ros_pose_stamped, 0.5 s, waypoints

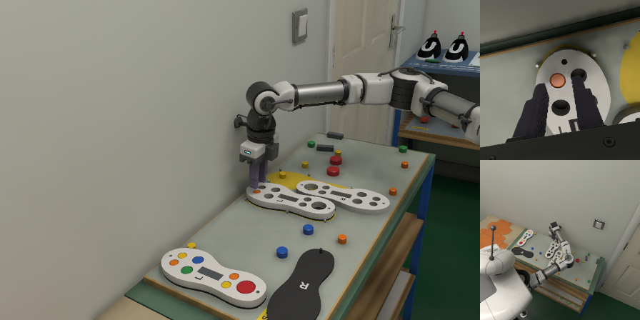R 747 292 71, 9 4 -99, 42 -91 0, 27. Base. Camera -96 833 623, 78 -45 -44, -53 -85 -5
pose: {position: {x: 0.7467, y: 0.2921, z: 0.0714}, orientation: {x: -0.975, y: -0.215, z: -0.050, w: 0.010}}
gripper: {position: 0.0275}
base: {forward: 0.0000, left: 0.0000, turn_left: 0.000}

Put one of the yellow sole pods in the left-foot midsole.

pose: {position: {x: 0.7968, y: 0.1748, z: 0.0744}, orientation: {x: -0.975, y: -0.214, z: -0.050, w: 0.010}}
gripper: {position: 0.0355}
base: {forward: -0.0001, left: -0.0002, turn_left: 0.000}
